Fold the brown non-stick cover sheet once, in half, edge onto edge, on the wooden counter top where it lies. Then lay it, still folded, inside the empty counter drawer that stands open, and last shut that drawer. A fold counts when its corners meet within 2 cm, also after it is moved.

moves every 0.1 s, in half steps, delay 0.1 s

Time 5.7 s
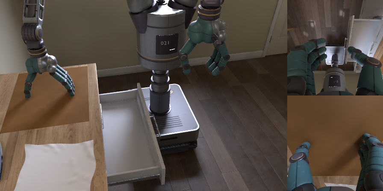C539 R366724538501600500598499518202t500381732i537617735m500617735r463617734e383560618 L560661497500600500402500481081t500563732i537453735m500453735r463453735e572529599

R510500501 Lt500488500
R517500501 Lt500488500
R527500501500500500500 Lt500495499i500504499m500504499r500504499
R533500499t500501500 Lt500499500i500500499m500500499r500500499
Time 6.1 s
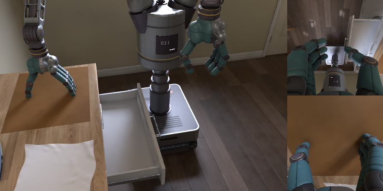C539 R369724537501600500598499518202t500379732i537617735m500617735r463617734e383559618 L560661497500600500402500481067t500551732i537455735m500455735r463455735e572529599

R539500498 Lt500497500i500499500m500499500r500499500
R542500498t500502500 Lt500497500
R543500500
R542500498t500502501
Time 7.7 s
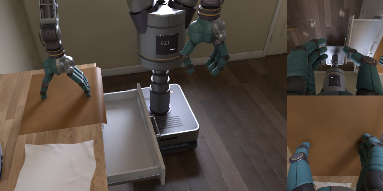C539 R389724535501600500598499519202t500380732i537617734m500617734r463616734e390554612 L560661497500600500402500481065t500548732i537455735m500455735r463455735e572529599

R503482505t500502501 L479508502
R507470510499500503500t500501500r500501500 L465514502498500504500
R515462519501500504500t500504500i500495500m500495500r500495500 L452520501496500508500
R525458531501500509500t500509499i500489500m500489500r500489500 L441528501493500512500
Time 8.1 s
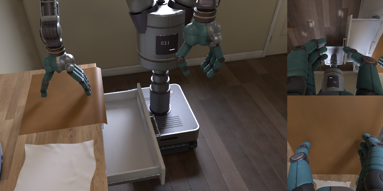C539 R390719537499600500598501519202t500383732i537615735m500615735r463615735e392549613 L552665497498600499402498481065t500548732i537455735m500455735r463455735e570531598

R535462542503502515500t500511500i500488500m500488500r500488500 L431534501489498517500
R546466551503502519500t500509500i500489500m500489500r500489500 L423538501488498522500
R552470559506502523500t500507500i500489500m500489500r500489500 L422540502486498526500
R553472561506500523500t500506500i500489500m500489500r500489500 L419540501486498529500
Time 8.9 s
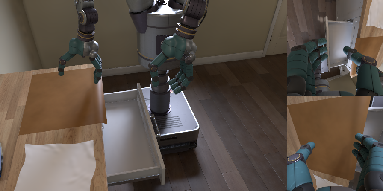C539 R409708561468595504594531517154t500403732i537586735m500586735r463585735e414530610 L517684495465592482409462482065t500548732i537455735m500455735r463455735e577535594

R554498563509506528500t500509500i500489500m500489500r500489500 L418542499486496529500
R557504563509508528500t500510500i500489500m500488500r500488500 L418540499487496528500
R557508563508508531500t500510500i500488500m500488500r500488500 L418540499487494528500
R554512563508508531500t500511500i500488500m500488500r500488500 L418542499487494528500
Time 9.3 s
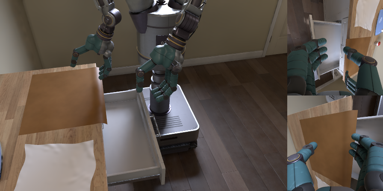C539 R420709574449585509586550513130t500414732i537572735m500571735r463571735e422535596 L498693494450583473418445483065t500548732i537455735m500455735r463455735e585546586

R554512563508510531500t500511500i500488500m500488500r500488500 L417542502489494527500
R557510563511510531500t500511500i500488500m500488500r500488500e559590386 L418540499487494528500
R558510565511510531500t500511500i500488500m500488500r500488500 L416540501487494528500
R555512564508508531500t500511500i500488500m500488500r500488500 L418540499487494528500
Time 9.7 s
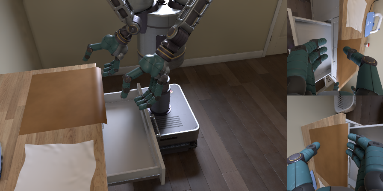C539 R430710587432571516573568510103t500426732i537557735m500557735r463557735e434551574 L479703493439571465429431485065t500548732i537455735m500455735r463455735e597567576

R550512560507508529500t500511500i500488500m500488500r500489500 L422536499488494525500
R545510554508508526500t500512500i500495500m500495500r500495500 L435532500489496524500
R536506543508508519500t500512500i500495500m500495500r500496500 L448524501490496521500e540640481
R526504531506506513500t500512500 L467514501491498516500e532608491
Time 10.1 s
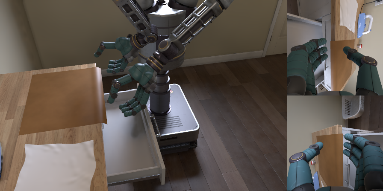C539 R439712598420556522559580510080t500439732i537548735m500547735r463547735e452569558 L464711492431559458440421488065t500548732i537455735m500455735r463455735e604595569

R513502520504504507500t500512500m500498500 L479504502495500511500
R507500510t500502499i500497499m500498499r500497499 L494500502
Rt500510498i500494499m500494499r500494499
Rt500504500i500500499m500500499r500499500
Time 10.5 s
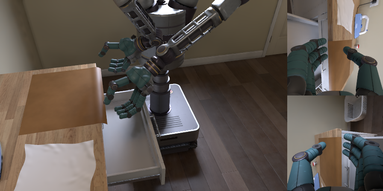C539 R440712600419553524556582511067t500448731i537543734m500544734r463544734e455572555 L461712492429555457443418489065t500548732i537455735m500455735r463455735e607603569

Rt500507499i500498500m500498500r500498500
Rt500501501i500503501m500503501r500503501
hold
R502498503r500502500 L502492503
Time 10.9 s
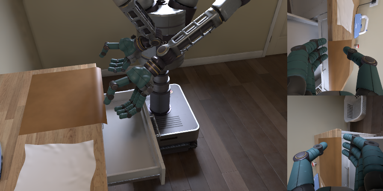C539 R440713600419553524557582511063t500453732i537544735m500544735r463544735e455572556 L461712492428555457444418489065t500548732i537455735m500455735r463455735e608603569

Ri500501500m500501500 L502490503
hold
hold
R501500502 L501500502
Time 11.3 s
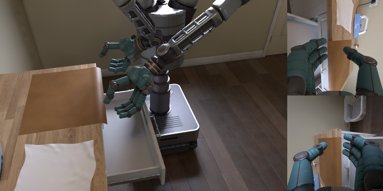C539 R440713600419553524557582511064t500452732i537545735m500545735r463545734e455573555 L461711492428555457444418489065t500548732i537455735m500455735r463455735e608603569

R498512501499500503500 L498512501499498503500
R497528502499500506500e508548483 L496530501499498506500
R493550500498500508500 L491554501498500508500
R489562498499500510500 L487570499497500509500
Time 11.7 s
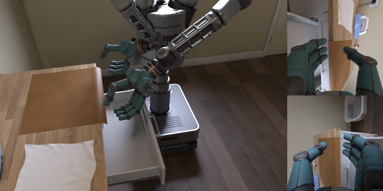C539 R439719600417550524554584510064t500452732i537545735m500545735r463545734e457582552 L459718492427553457446417489065t500548732i537455735m500455735r463455735e609613569

R483562497498500508500 L482568498495500511500
R477552498497498507500 L477558498497498509500
R467532498e485536496 L467534498
R461514495 L459516496
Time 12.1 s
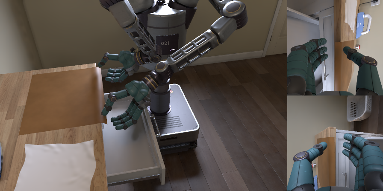C539 R434731599414544524548587510064t500452732i537545735m500545735r463545734e460596549 L454731490424548456451414491065t500548732i537455735m500455735r463455735e608635570

R457504493498500497500 L456502496
R462498494t500502500i500498500m500498500r500498500 L462498497t500498500i500502500m500502500r500502500
R476490497t500503500r500499500 L477492498i500501500m500501500r500501500
R491486501t500502500i500497500m500497500r500498500 L492486498i500502500m500502500r500502500
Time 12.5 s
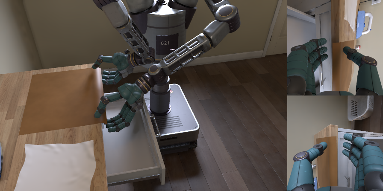C539 R425731597414546524549587509062t500454732i537544735m500544735r463544734e454593550 L445731489424548455451414491063t500547732i537456735m500456735r463456735e600637569

R501484502i500499500m500499500r500499500 L501484502
R504484502t500503500i500498500m500498500r500498500 L505482504t500498500i500502500m500502500r500502500
R504484502t500505500i500495500m500495500r500496500 L504484502i500502500m500502500r500502500
R502486503t500505500r500495500 L504484502t500495500i500505500m500505500r500505500
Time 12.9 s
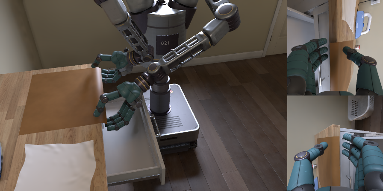C539 R426729597415546524549587509056t500457732i537541735m500541735r463542734e453590551 L446729489425548455451414491060t500545732i537457735m500457735r463457735e600634568

R502486503t500505500i500495500m500495500r500495500 L501486504i500505500m500505500r500505500
R502486503t500505500i500495500m500495500r500495500 L501484502t500495500i500505500m500505500r500505500
R501486502t500505500i500495500m500495500r500495500 L501486502t500496500i500505500m500505500r500505500
R501488502t500505500i500495500m500495500r500495500 L501488502t500496500i500505500m500505500r500505500
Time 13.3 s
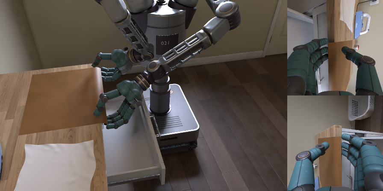C539 R426726597414546523549587509044t500462732i537535735m500535735r463536734e453588551 L446727489425548455450414491049t500540732i537463734m500463734r463461735e601632568

R504492502t500505500i500495500m500495500r500501500 L502490503t500496500i500505500m500505500r500501499
Rt500501500i500499500m500499500r500499500 Lt500493500i500505500m500505500r500501499
R505498504t500502500i500499500m500499500r500498500 L505494504t500496500i500505500m500505500
R505498504t500502500i500499500m500499500r500497500 L505496504501500502500t500494500i500505500m500505500
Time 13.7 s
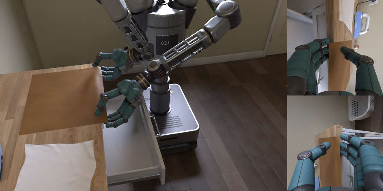C539 R426726597414546524549587509037t500466732i537531735m500531735r463534735e454588551 L446726489425548455450414491037t500534732i537469734m500469734r463462734e601631568

R507498503t500505500i500495500m500495500r500496500 L507498503i500505500m500505500
Rt500507500i500492500m500492500r500491500 Lt500494500i500505500m500505500
R504498502t500505500i500495500m500495500r500488500 L506498501i500505500m500505500
R504498502t500506500i500495500m500495500r500488500 L506496501t500494500i500505500m500505500
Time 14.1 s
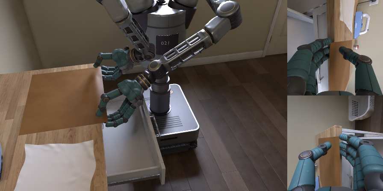C539 R427726597414546524549587509025t500472732i537525735m500525735r463526735e454588551 L447726489424548455451413490025t500529732i537475734m500475734r463462734e602632568

R505496504i500495500m500495500r500494500 L507496503t500495500i500505500m500505500
R505496504t500504500i500495500m500495500r500500499 L505496504i500505500m500505500
Rt500505500i500495500m500495500 L505496504t500496500i500505500m500505500
R504498502i500495500m500495500 Lt500496500i500505500m500505500
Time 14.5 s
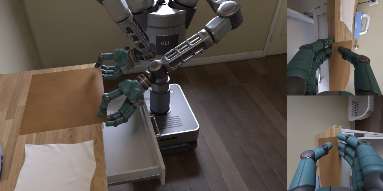C539 R428726598414546523549587509015t500477732i537520735m500520735r463523734e455588551 L448726489424548455451413490014t500524731i537481735m500481735r463462734e603632569

Rt500504500i500495500m500495500r500501500 L504496502t500496500i500505500m500505500
Rt500504500i500495500m500495500 Lt500496500i500505500m500505500
Rt500504500i500495500m500495500 Lt500496500i500505500m500505500
Rt500504500i500494500m500495500 Lt500496500i500505500m500505500
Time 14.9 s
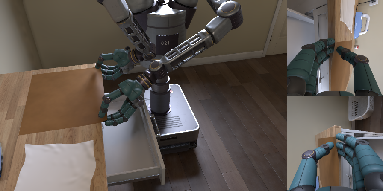C539 R428726598414546524549587509004t500482732i537514735m500514735r463524734e455588551 L448726489424548455451413490004t500519731i537487735m500487735r463462734e603632569

R502496503t500504500i500494500m500494500 Lt500496500i500505500m500505500
Rt500504500i500494500m500494500 Lt500496500i500505500m500505500
Rt500505500i500494499m500494499 Lt500496500i500505500m500506500
Rt500506500i500496500m500494499 Lt500495500
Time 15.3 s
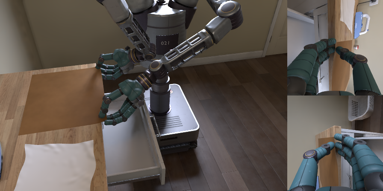C539 R428726598414546524549587509000t500483733i537507735m500511736r463524734e455588551 L448726489424548455451413490000t500517732i537493735m500490736r463462734e603632569

Rt500504498i500499499m500495498r500498500 Lt500498499i500501499m500503498
Rt500505498i500499500m500494498r500497500 Lt500496498i500501499m500505497r500503499
Ri500499499m500493497 Lt500495498i500501500r500503500
Lm500506498
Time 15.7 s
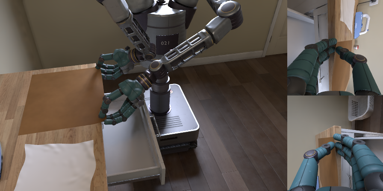C539 R428726598414546524549587509000t500484733i537505734m500511736r463522734e455588551 L448726489424548455451413490000t500516732i537495734m500490736r463464734e603632569

Ri500499500 Li500501500
Rr500499500
hold
hold
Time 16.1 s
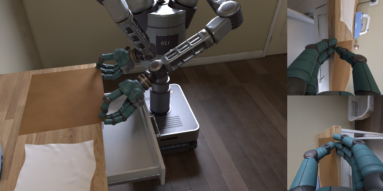C539 R428726598414546524549587509000t500484733i537504734m500511736r463521734e455588551 L448726489424548455451413490000t500516732i537496734m500490736r463465734e603632569

R501488502501500497500e484490506 L504488502501500497500
R501478502502500492500 L504478502500500493500
R502462503503500483500 L502462503501502487500
R501450504505500475500 L502448506504502481500
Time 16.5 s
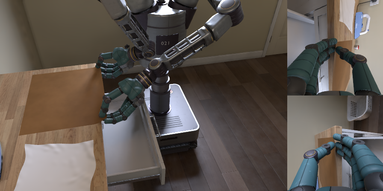C539 R428722598417551524555583511000t500484733i537504734m500511736r463520734e450581554 L448723489426551456447416490000t500516732i537496734m500490736r463465734e600622567

R501440504506500472500e406398568 L503438505505500475500
R499438503504500471500e384408585 L505436504506500472500
R499442503506500472500e399414589 L505440504504500473500
R501448502506500477500e430418583 L507444500505500475500
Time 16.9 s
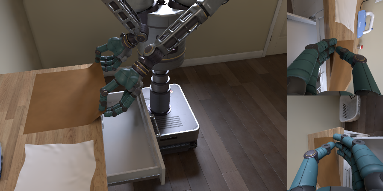C539 R429711598431567526572568514000t500484733i537504734m500511736r463520734e429558571 L449711490435563457435425488000t500516732i537496734m500490736r463465734e584587567

R504452502506502479500 L508450502506500477500
R507454503506502479500 L510450501503500476500
R507456503504500478500 L509452503503498476500
R505458504504500478500 L507452503503498476500
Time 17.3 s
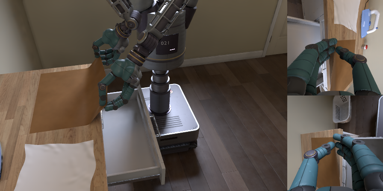C539 R431702598443577528582555517000t500484733i537504734m500511736r463520734e422541590 L452703490445573460424436487000t500516732i537496734m500490736r463465734e562562577

R505458504504502478500 L507452503505498475500
R505456504506502477500 L507452503504498473500e349434584
R507454503505502475500 L506448501504498473500e364452581
R508452504506502472500 L509452503504498471500e367470582
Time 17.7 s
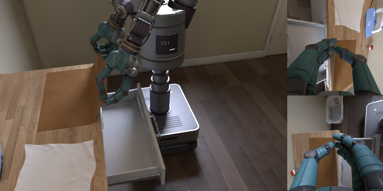C539 R432694598458585531590539518000t500484733i537504734m500511736r463520734e420526609 L453694490457582463415449484000t500516732i537496734m500490736r463465734e538548592

R508448504508502468500 L508446504502498467500e368484583
R505448504507502467500 L506444506503498464500
R504454502506500469500 L504448502502498467500
R504464502506500477500 L504460502502498474500
